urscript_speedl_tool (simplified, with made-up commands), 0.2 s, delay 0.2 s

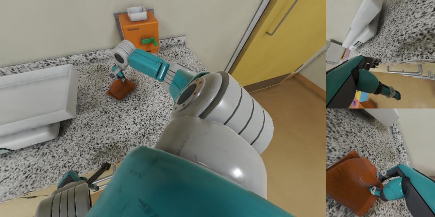R -188 369 395, 5 100 -4, -81 7 59, 5, tips 11 16 82, 17 31 82, 5 32 84, -9 28 81, -18 57 72. L -211 376 9, 0 100 0, 90 0 -44, 63, tips 10 8 81, 14 -69 82, 3 -70 83, -8 -70 80, -19 -69 68. Camera 417, 0 84 55, 100 0 0

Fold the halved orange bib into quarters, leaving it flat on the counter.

right: speedl(in_tool([0.000, 0.000, 0.000, 0.00, 0.00, 0.00]), a=5)
right: rq_move(255)
right: set_thumb([0.000, 0.006, 0.000])
right: set_index([0.000, 0.000, 0.000])
right: set_middle([0.000, 0.000, 0.000])
right: set_ring([0.000, 0.000, 0.000])
right: set_little([0.000, 0.005, -0.001])
left: speedl(in_tool([0.000, 0.000, 0.000, 0.00, 0.00, 0.00]), a=5)
left: rq_move(0)
left: set_thumb([0.000, 0.000, 0.000])
left: set_index([0.000, 0.000, 0.000])
left: set_middle([0.000, 0.000, 0.000])
left: set_ring([0.000, 0.000, 0.000])
left: set_little([0.000, 0.000, 0.000])
